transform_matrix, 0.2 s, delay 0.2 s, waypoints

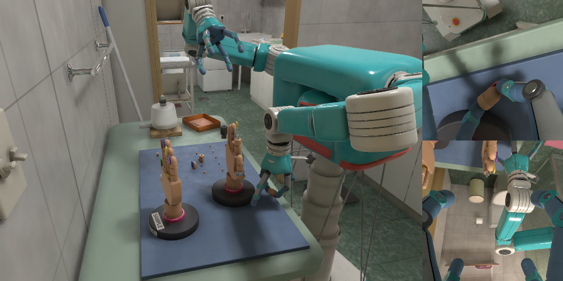R 400 -54 388, -1 71 -71, -71 50 50, 104, tips 0 -59 123, 59 0 123, 0 59 123, -59 0 124. L 321 120 47, 0 -2 -100, -30 95 -2, 20, tips 0 15 123, 87 0 116, 0 -18 124, -85 0 117. Base. Camera 767 699 526, -37 -83 -41, -91 41 -1
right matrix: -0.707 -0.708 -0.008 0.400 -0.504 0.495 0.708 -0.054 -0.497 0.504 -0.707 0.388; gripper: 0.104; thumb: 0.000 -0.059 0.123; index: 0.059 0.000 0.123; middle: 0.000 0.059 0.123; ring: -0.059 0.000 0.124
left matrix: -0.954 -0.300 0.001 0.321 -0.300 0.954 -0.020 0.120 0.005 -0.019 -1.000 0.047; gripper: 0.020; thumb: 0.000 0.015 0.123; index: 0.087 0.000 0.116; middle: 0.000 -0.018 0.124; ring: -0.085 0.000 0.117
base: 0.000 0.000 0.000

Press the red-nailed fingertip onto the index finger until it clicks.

right matrix: -0.707 -0.707 -0.005 0.400 -0.504 0.500 0.704 -0.054 -0.495 0.501 -0.710 0.387; gripper: 0.079; thumb: 0.000 -0.049 0.123; index: 0.040 0.000 0.123; middle: 0.000 0.041 0.123; ring: -0.042 0.000 0.124
left matrix: -0.828 -0.561 0.003 0.317 -0.558 0.823 -0.105 0.101 0.056 -0.088 -0.995 0.085; gripper: 0.005; thumb: 0.000 0.010 0.121; index: 0.084 0.000 0.118; middle: 0.000 -0.008 0.120; ring: -0.084 0.000 0.117
base: -0.001 0.000 0.000
